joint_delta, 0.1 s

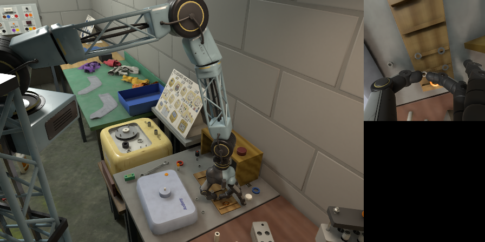R joints 54 73 -12 95 40 15 -24, 348 -616 21, -1 0 -100, 31 -95 0, 7, tips 0 -17 158, 30 101 173, 0 14 160, -30 102 173. Torso joints 820. Camera -456 -643 878, 83 19 -52, 23 -97 0

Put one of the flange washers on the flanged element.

R493463492532503507496493t500503499i500499500m500494497r500498500
